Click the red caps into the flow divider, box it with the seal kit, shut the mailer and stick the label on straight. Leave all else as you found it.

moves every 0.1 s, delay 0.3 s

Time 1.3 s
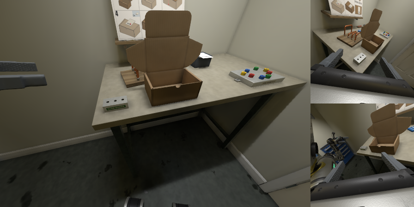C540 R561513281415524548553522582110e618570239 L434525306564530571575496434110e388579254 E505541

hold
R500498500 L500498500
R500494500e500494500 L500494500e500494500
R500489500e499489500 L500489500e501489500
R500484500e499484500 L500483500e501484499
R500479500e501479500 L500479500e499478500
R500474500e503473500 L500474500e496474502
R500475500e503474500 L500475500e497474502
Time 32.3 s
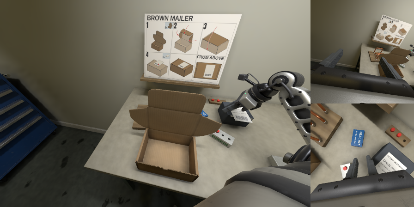C542 R589591346470590532573500568025e612571263 L406525268524530592597496476110e389578200 E478542

R524508547
R521515540
R519520533
R515524528500499500500
R510530523
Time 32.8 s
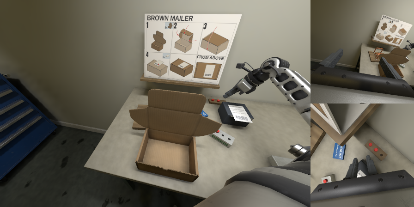C542 R601593370470590532573500568025e613556282 L406525268524530592597496476110e389578200 E478542

R504531517500498499500
R500520509
R498507503
hold
hold
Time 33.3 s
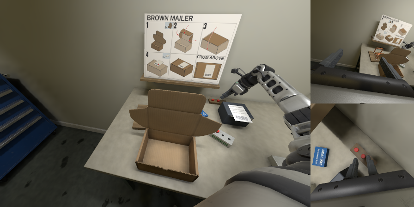C542 R607605381469590531572500570025e606558294 L406525268524530592597496476110e389578200 E478542

hold
R497511503
R495520505
R495519505
R498512503
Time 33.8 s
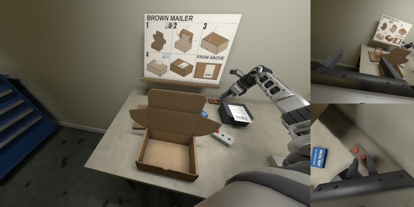C542 R606607381470590531572500570025e605559294 L406525268524530592597496476110e389578200 E478542

R499506501
hold
hold
R500500500500500500475
hold
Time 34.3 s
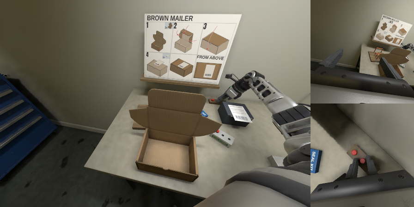C542 R605613383470590531572500570025e602561296 L406525268524530592597496476110e389578200 E478542

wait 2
R500498500
R500488500
R499476498
R493468489501502502500e516494482
R486465479502503503500e523496468
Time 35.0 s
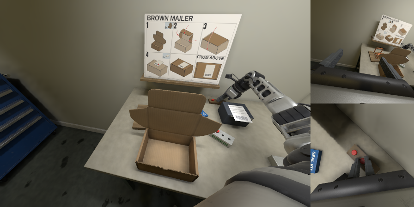C542 R605612383470590531572500570015e603560296 L406525268524530592597496476110e389578200 E478542

R482468472502502502500e523496466
R479474470501501502500e517500469
R479480466e510509470
R480485459
R483490453
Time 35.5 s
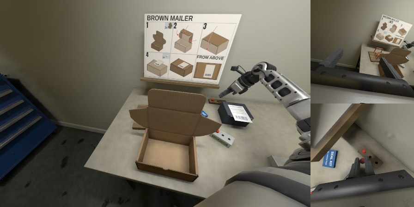C542 R599595374469588535574499567015e613558282 L406525268524530592597496476110e389578200 E478542

R486497449
R490504448499500500500
R493509447
R494512448499499500500
R495515448
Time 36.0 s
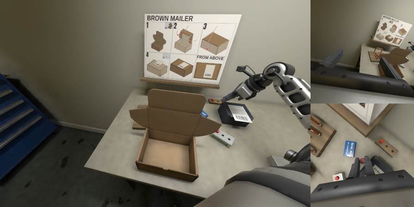C542 R589590350468588536574500567015e613570262 L406525268524530592597496476110e389578200 E478542

R496518449498499499500
R497520449498498499500
R496520456498498499500
R495518470498498499500
R496513484
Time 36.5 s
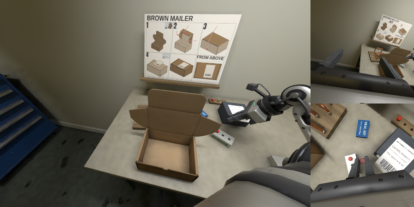C542 R586597322469589534573499568015e604580236 L406525268524530592597496476110e389578200 E478542

R498506494499499500500
hold
hold
R490504509
R481506516e501507517
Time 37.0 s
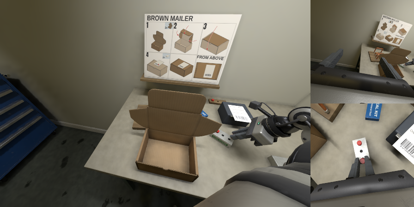C542 R585603311469590531571500570015e600581227 L406525268524530592597496476110e389578200 E478542

R484506515
R492505508
R498505502
R500506500
R500508500
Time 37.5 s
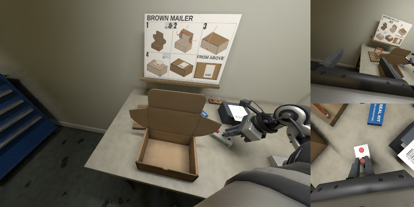C542 R579605316470590531571500570015e600583232 L406525268524530592597496476110e389578200 E478542

R500509500
R501514499
R501515499
R502515498
R502519497
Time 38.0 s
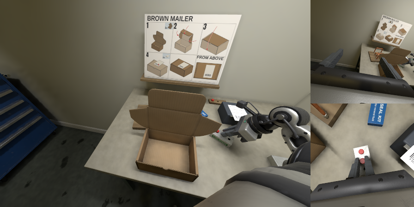C542 R579609316469590532571500570015e599584231 L406525268524530592597496476110e389578200 E478542

R502520497
hold
hold
hold
R501509499
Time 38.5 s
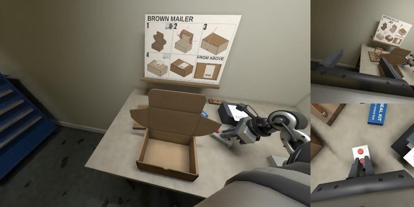C541 R579610317469589534571498570015e599584230 L406525268524530592597496476110e390579201 E478542

R500502500496500499510
R500500500
R499500500499500499500
hold
R500498499
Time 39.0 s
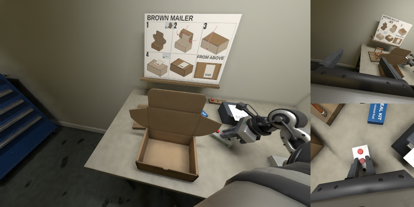C542 R579609316469590531571500570025e599584231 L406525268524530592597496476110e388578200 E478542

R505489496
R509478495
R512468507501500501500
R514463522503499502500
R515466536503499502500
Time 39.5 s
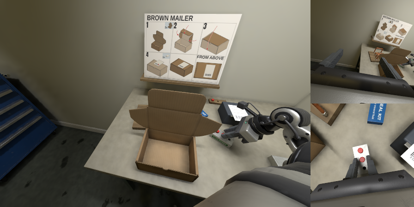C542 R580605315469590531572500570025e601582231 L406525268524530592597496476110e389578200 E478542

R515472544
R516479548501500501500
R517484550
R517490551
R516495552
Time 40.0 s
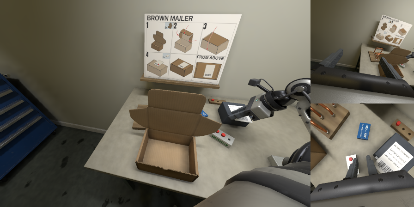C542 R588588334467588534571500571025e611574252 L406525268524530592597496476110e389578200 E478542

R516500553
R515504551
R511508540
R507510528
R504511523500500499500
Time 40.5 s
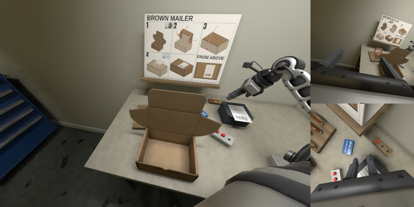C542 R597586361466588534571500571025e616558274 L406525268524530592597496476110e389578200 E478542

R504511522
R503515521500501499500e494490519
R501522520499501499500e486512520
R497527520499501499500
R494527518499500499500
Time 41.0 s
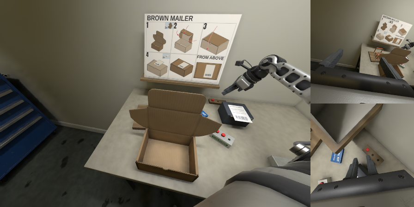C542 R600591375467588533571500570025e615548284 L406525268524530592597496476110e389578200 E478542

R494524513499500498500
R495520508
R497511503
hold
hold
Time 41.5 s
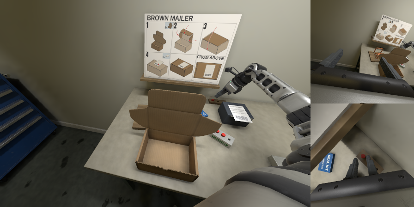C542 R598605383469590532571500570025e606557294 L406525268524530592597496476110e389578200 E478542

hold
R498510503
R496519505
R495519505
R497512503
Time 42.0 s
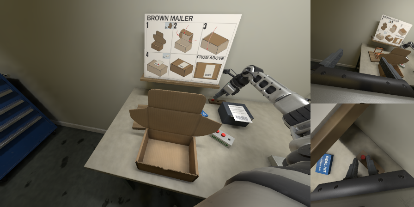C542 R598607383470590532572499570025e606558294 L406525268524530592597496476110e389578200 E478542

R498506501
hold
hold
R500500500499500500475
hold
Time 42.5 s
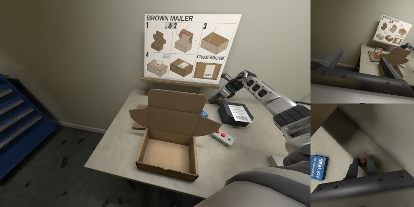C542 R596613385470590532572500570025e603560296 L406525268524530592597496476110e389578200 E478542

R500501500500500500500
hold
R500499500
R500489500
R501476498
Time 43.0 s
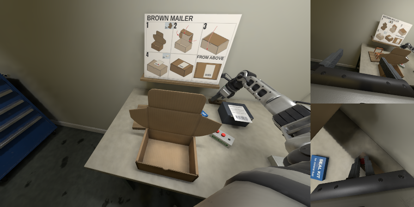C542 R596613385469590532572500570015e603560296 L406525268524530592597496476110e389578200 E478542

R503463489501499502500
R505458479502497504500
R503465475502497504500e524479474
R498476475501498503500e518488476
R496482476500499502500e512499477
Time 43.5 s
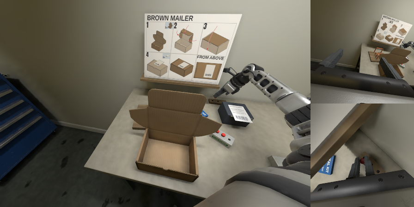C542 R597599380467589533570500571015e610553290 L406525268524530592597496476110e389578200 E478542

R497483473500499501500e509506477
R497487468500499501500e506515474
R496489465
R495492460
R494496452
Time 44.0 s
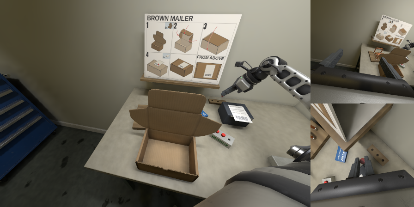C542 R596588365463587533569501573015e617554276 L406525268524530592597496476110e389578200 E478542

R494502447
R495507445499500500500
R495511446499500499500
R495515447499500499500
R496519448498500499500
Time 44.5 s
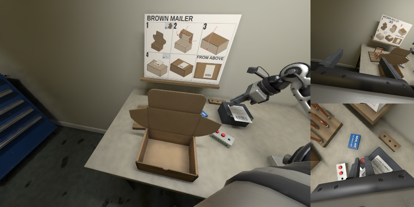C542 R593587340464587533569501572015e614570256 L406525268524530592597496476110e389578200 E478542

R496522449498500499500
R495525454499501499500
R494528462498502498500
R494522475498501497500
R497511489
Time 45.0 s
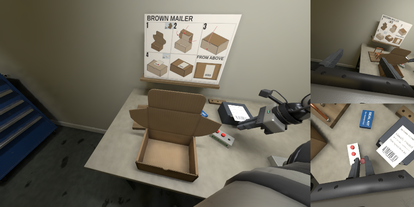C542 R591597312467589532570500571015e603579230 L406525268524530592597496476110e389578200 E478542

hold
hold
hold
R490503509
R482506516
R484506514
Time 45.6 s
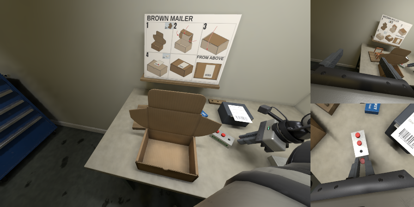C542 R589603306469590531571500571015e598580222 L406525268524530592597496476110e389578200 E478542

R492504508
R497505503
R500507501
R500508500
R500509499
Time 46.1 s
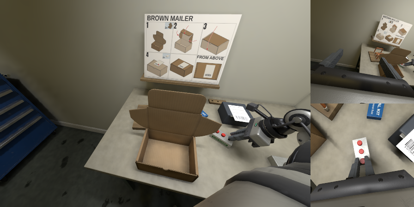C542 R583606311469590531571500571015e599582227 L406525268524530592597496476110e389578200 E478542

R501510499
R502512498
R502516498
R503519497
R503519497
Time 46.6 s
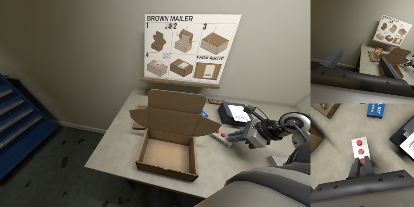C542 R584609311469589532570499571015e598583225 L406525268524530592597496476110e389579201 E478542

hold
hold
R501509498
R500502499497500499510
R500500500
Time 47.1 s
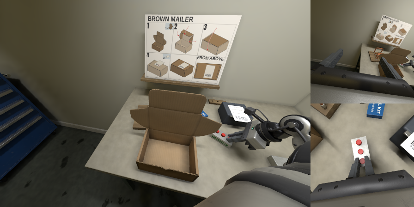C541 R584610312468589534570498571015e597583225 L406525268524530592597496476110e390579201 E478542

R500498499e500502503
R503489496
R506480494499500499530
R500481500498501498500
R491487509496501496518
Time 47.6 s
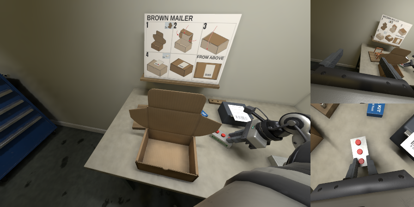C542 R584607310469590531570500571025e598583225 L406525268524530592597496476110e388578200 E478542

R485492514495500495500
R485494515495500496500
R491497509497500497500
R497499503499500499500
hold
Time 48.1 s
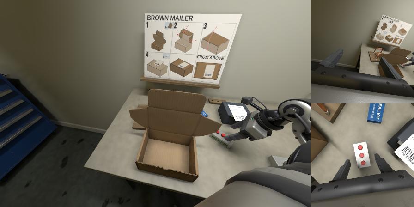C542 R580601315475594525571500570072e605579236 L406525268524530592597496476110e389578200 E478542

hold
R498518501500501500500
R495534503
R495533502500501500500
R497522501
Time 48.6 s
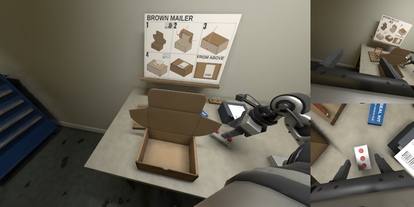C542 R579603316476594524571500570072e605579237 L406525268524530592597496476110e389578200 E478542

R499511501
hold
hold
R500500500500500500466
hold
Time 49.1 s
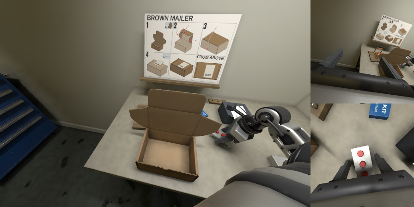C542 R577614316477594524572500569072e603581235 L406525268524530592597496476110e389578200 E478542

hold
hold
R500498500
R500488500
R500475500
R500467500
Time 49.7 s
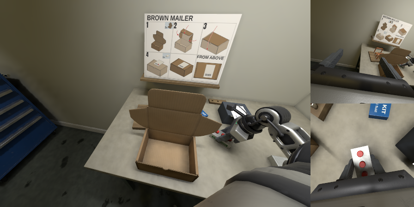C542 R577613316477594524572500569047e603581235 L406525268524530592597496476110e389578200 E478542

R500465500e512489511
R500464500e516483511
R500467500e514485512
R500479500e508493508
hold
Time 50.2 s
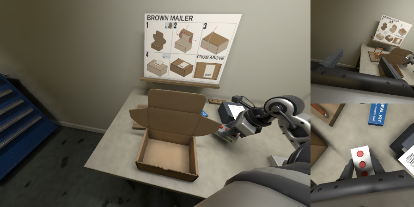C542 R577599316477594524572500569048e609576240 L406525268524530592597496476110e389578200 E478542

hold
hold
B497500496
B489500485
B478501469
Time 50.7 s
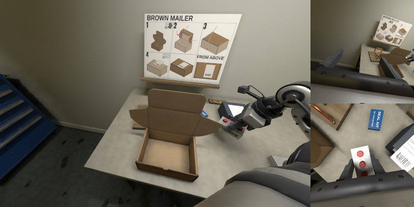C542 R577592316476594525572500569048e610574242 L406525268524530592597496476110e389578200 E478542

B468501454
R501498497 L501499499 B459502442
R501499498500501500500 L501500500 B453503435
B451503431
B451503431
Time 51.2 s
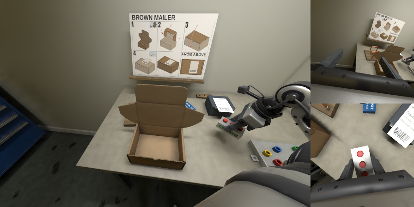C542 R577592316477594524572500569048e610574242 L406525268524530592597496476110e389578200 E478542

B455503435
B461502444
B470501457
B480501472
R499499502 B492501488
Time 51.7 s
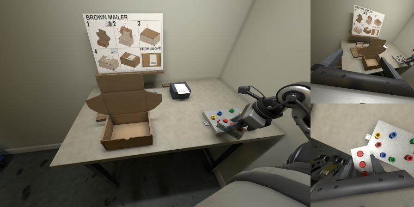C542 R577592316477594525573500569048e610574242 L406525269524530592597496476110e388578201 E478542

R498499502500499500500 L498501500
hold
R500499500500500500500
L500499499
hold
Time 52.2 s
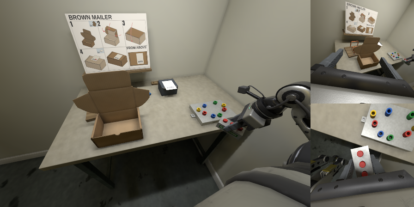C542 R577592316476594525572500569048e611574242 L406525268524530592597496476110e389578200 E478542

hold
hold
hold
R478495506498503506500e509489511
R455491512496505513500e512485526
R446489514494506514500
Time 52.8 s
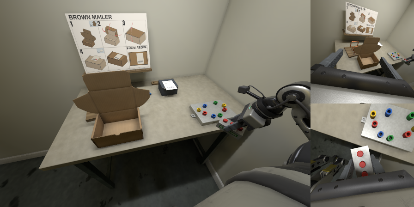C542 R577592316476594525572500569048e610574242 L406525268524530592597496476110e389578200 E478542

R447488514494507513500
R447487512494508512500
R447486510494508511500e501488541
R447485507495508508500e500479545
R449486505496508505500
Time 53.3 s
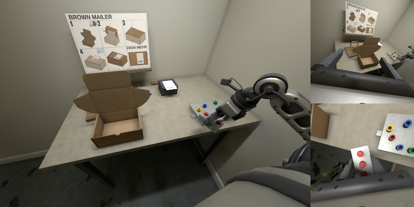C542 R551587323459589519577523559048e615567260 L406525268524530592597496476110e389578200 E478542

R462491502497506503500
R475495501499504501500
R482496500500503500500
R484497501500503500500e495487518
R484497501499503500500e489512517
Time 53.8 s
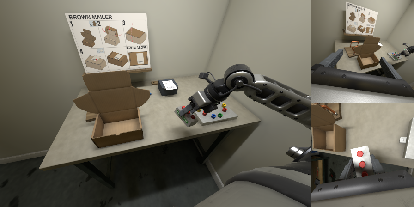C542 R529583325454587519582533547048e616550281 L406525268524530592597496476110e389578200 E478542

R481497501499503500500e480530520
R472497501499503499500e465542529
R461498501499504498500
R453498502500505497500
R450499503501505496500
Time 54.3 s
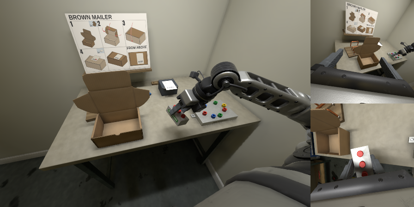C542 R518582326456588520585533542048e606558293 L406525268524530592597496476110e389578200 E478542

R449500502501505495500
R449501502501505494500e439497533
R449502502502505494500e443485529
R450503503502505493500e445477525
R451506503502506491500e444471521
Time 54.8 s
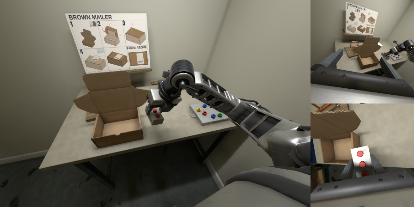C542 R492583327467591524591524534048e573568313 L406525268524530592597496476110e389578200 E478542

R453508504503507489500e443468516
R464508504503506490500e451475508
R481507502502504492500e468485502
R494504501501502495500e485492500
hold
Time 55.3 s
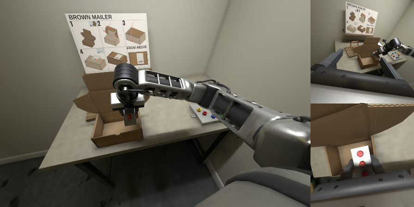C542 R467586329487594532597505524048e543554323 L406525268524530592597496476110e389578200 E478542

hold
R499502500500500500500
R499514501
R499528503
R500538504
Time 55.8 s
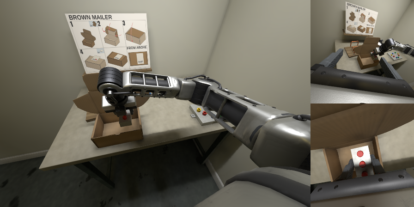C542 R465588330493594533598500522048e539553323 L406525268524530592597496476110e389578200 E478542

R500541504
R500536504
R500526503
R500517502
R500511501
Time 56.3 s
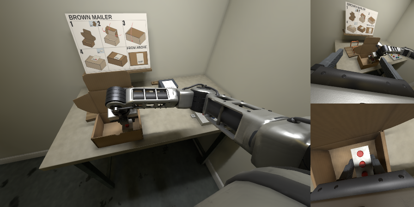C542 R465607332493594533598500522048e541561320 L406525268524530592597496476110e389578200 E478542

R499505500
R499501499500500500510
R500500499500500500509
hold
hold
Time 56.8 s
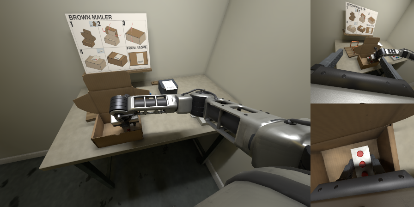C542 R465613333493594533598500522048e541563319 L406525268524530592597496476110e389578200 E478542

R500498500
R500487499
R501474497
R501467496
R501467496
